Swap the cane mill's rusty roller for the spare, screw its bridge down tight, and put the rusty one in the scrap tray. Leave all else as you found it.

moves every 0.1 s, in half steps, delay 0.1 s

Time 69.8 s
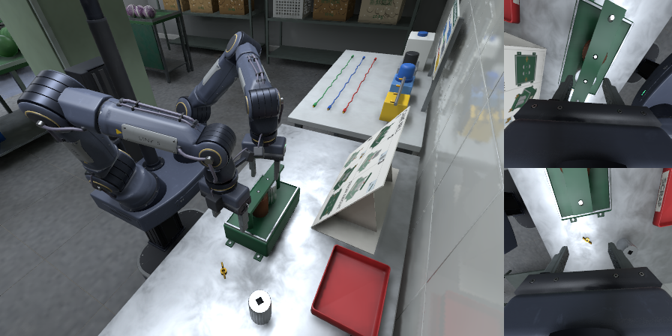C540 R477628353500600500584500445076e402550365 L499629392500600500404500527057e485564469

R504482507500490500500 L492528490500534500500
R503484505 L495530497500520500500
R503488505 L498528499500508500500
R501494504 L499516502
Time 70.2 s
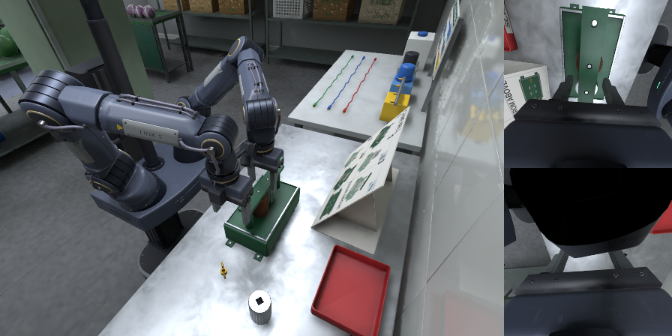C540 R478624354500600500588500452076e402550366 L498635390500600500412500548057e487567467

hold
hold
L499498502500500500469
hold
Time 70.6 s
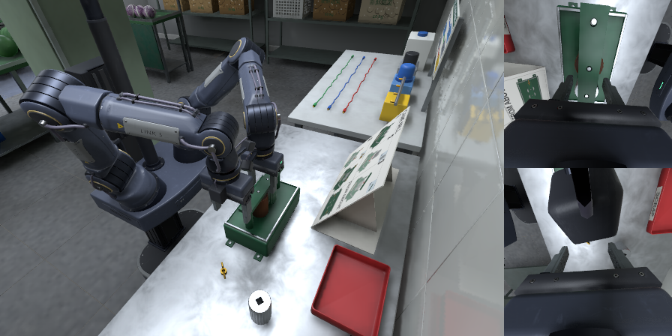C540 R479624355500600500588500452076e402550366 L498637390500600500413500548057e488567467

hold
hold
hold
hold
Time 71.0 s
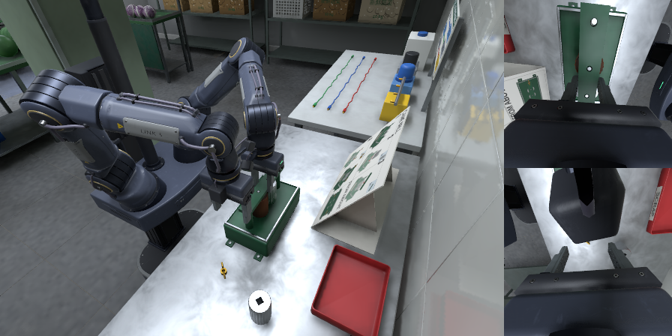C540 R479624355500600500587500452076e402550366 L498637390500600500413500549036e488567467

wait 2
L499480502
R501498504 L499458502
R510504523 L499436502e493490504
R521510545 L500426506
R533518569 L513442528
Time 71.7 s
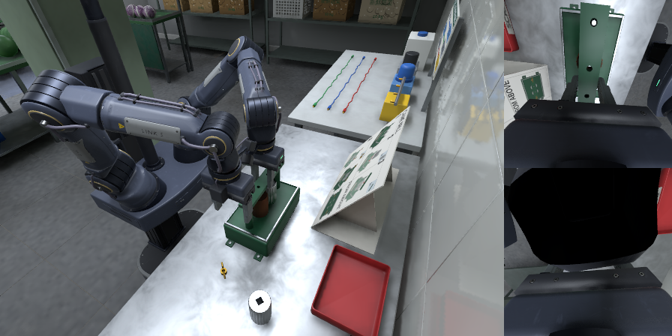C540 R480624356500600500587500451076e403550366 L498630390500600500413500549036e487566467

R544522584 L527462555
R548526591 L543488580
R547530589 L548502593
R539540572 L551508596
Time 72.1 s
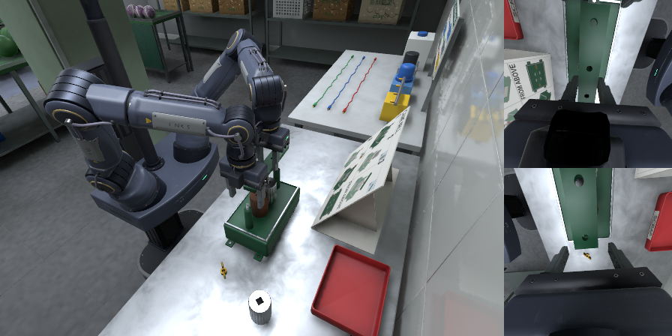C540 R488629372500600500587500452076e412551369 L503623399500600500413500549036e486562476

R527550553 L551508596
R513558528 L548510591e497496567
R503560511 L544508584e496500561
R498550501 L534504567
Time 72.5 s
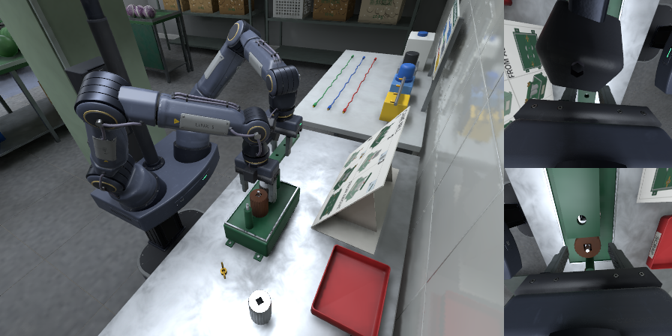C540 R495639383500600500587500452076e421554372 L514626419500600500413500549036e485560492

R498534499 L523502545
R496518499 L510500523
hold
hold
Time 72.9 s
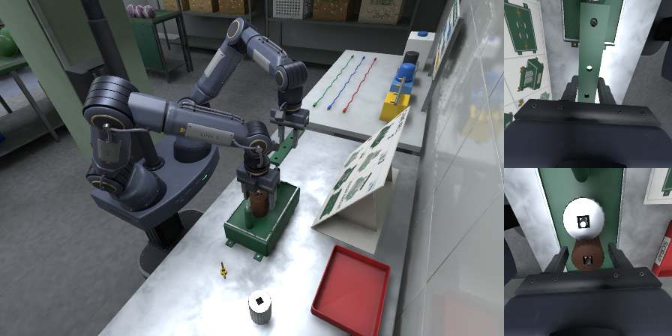C540 R495647384500600500588500452076e424556372 L520628430500600500413500549036e484560499

R498498499500500500467 L496494499
hold
hold
hold
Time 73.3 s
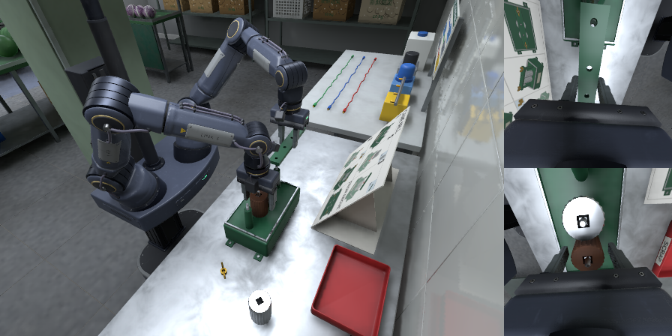C540 R495647384500600500588500452076e424556372 L520628430500600500413500549036e484560499

hold
hold
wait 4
R498474499
R498446499
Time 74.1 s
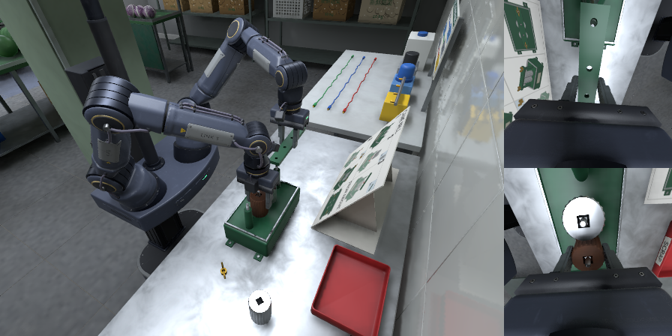C540 R495647384500600500588500452053e424556372 L520628430500600500413500549036e484560499

R499418502
R498408501
R498396499
R500400500501504498500
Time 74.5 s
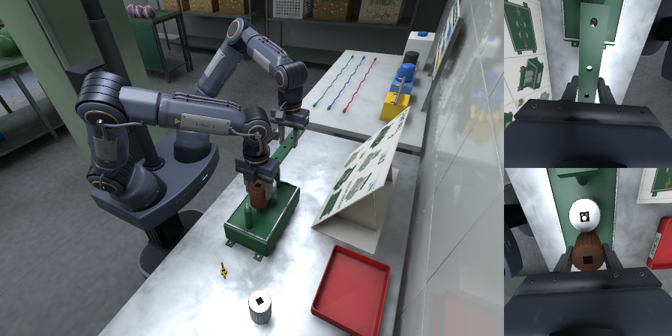C540 R495635384500600500588500452053e420554373 L520628429500600500413500549036e484560499

R508410494501510498500
R516432486498516499500
R535466470498520499500
R551498456500520500500
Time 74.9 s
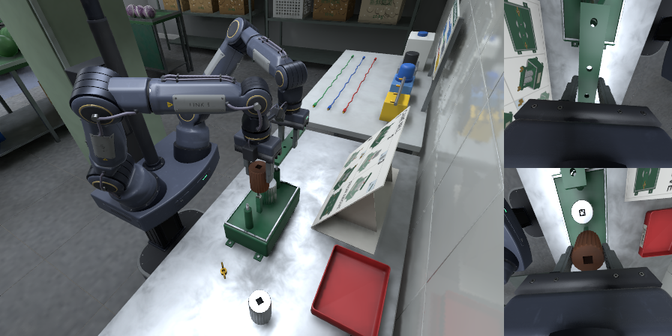C540 R496618382500600500584500446053e418552374 L520628430500600500413500549036e484560499

R561528442500520500500
R561544435501520498500
R551552426501520498500
R540552420501520498500
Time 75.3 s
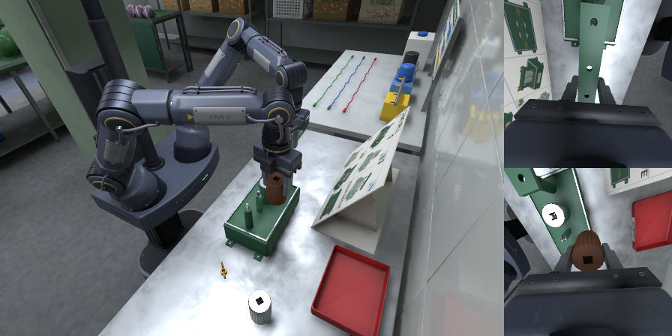C540 R509623371500600500576500434053e430560373 L520628429500600500413500549036e484560499

R523552415498520499500
R511554412498520499500
R501562418500520500500
R499570427501520498500
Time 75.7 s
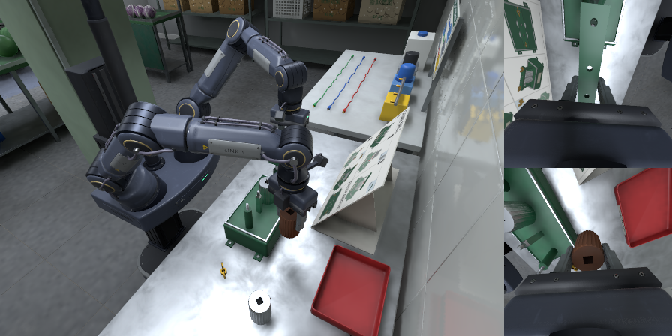C540 R515636354500600500565500424053e437570367 L520628429500600500413500549036e484560499

R497576448500520500500
R497578464498520499500
R496568482500520500500
R494560492500520500500
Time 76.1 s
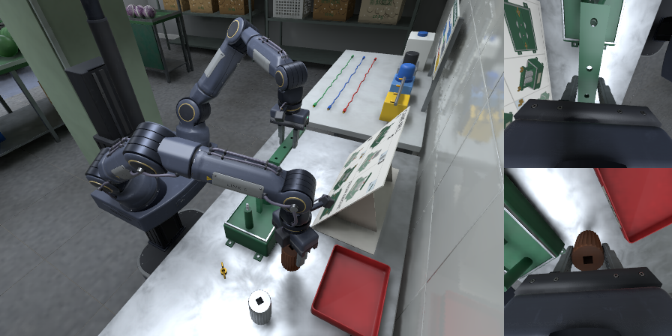C540 R515653342500600500554500416053e441577362 L520628429500600500413500549036e484560499

R498540499501514498500
R498532501500508500523
R498514501
R498500501
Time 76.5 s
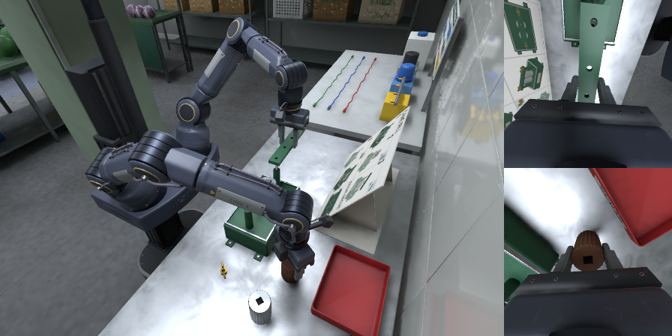C540 R515665341500600500545500410053e442581360 L520628429500600500413500549036e483560499

R496502501
R496504501500500500500
hold
hold
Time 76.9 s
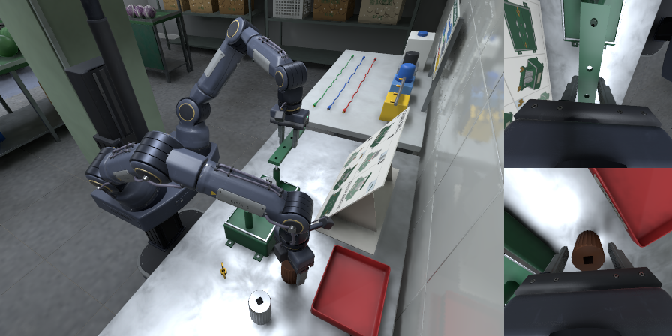C540 R515665341500600500544500410076e443582360 L520628429500600500413500549036e484560499

hold
R498470499500500500504
R496442499
R491426494500498500500
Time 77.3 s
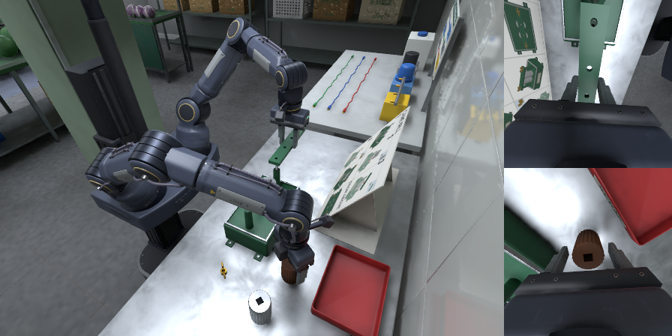C540 R515661340500600500544500410076e442581360 L520628429500600500413500549036e484560499

R481432485500496500500
R464450457500494500500
R441472433500494500500
R432490420500494500500
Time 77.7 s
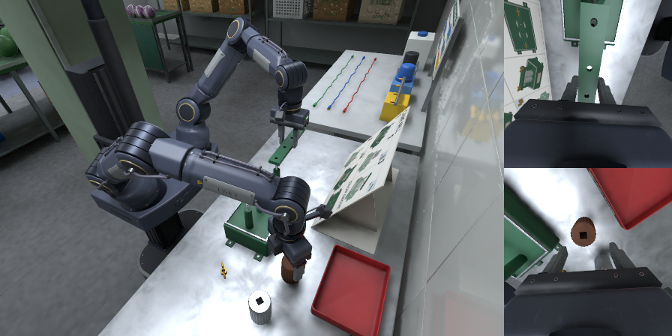C540 R510650334500600500547500412080e438576360 L520628430500600500413500549036e484560499

R434496422500492500500
R444500438500492500500
R454500448500494500500
R468498465500496500500
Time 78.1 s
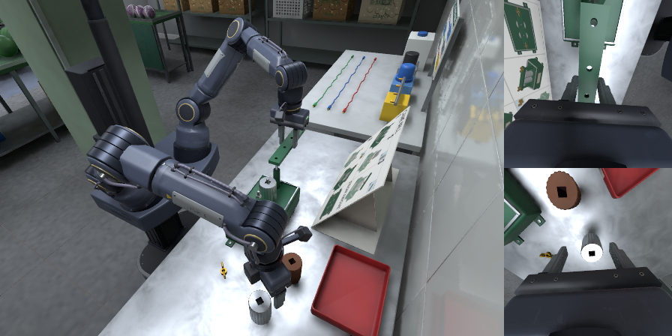C540 R498649320501600500551500414080e429573353 L520628429500600500413500549036e484560499

R479498476
R490498491
R494498498
R498498501
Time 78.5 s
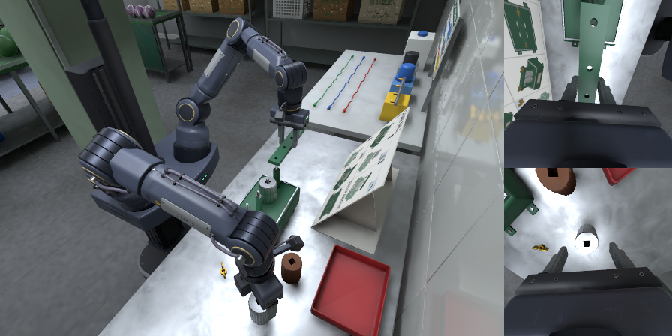C540 R494649315500600500552500415080e426572350 L520628429500600500413500549036e484560499

hold
R498502501
R497522503500504500500
R498544506500510500500
R498558506
